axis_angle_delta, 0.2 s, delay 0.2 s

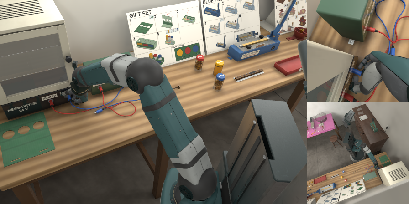R 580 -409 36, 83 -10 -55, -55 -31 -77, 15, tips 17 26 106, 17 68 108, 6 43 73. Base. Camera 208 396 858, 0 -71 -70, -100 -6 6

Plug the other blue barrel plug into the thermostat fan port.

position: -2.3 1.0 1.2; rotation: -0.41 0.24 0.88 3.3; gripper: 1.5; thumb: 0.0 0.0 0.0; index: 0.0 0.0 0.0; middle: 0.0 0.1 0.1
base: 0.0 0.0 0.0
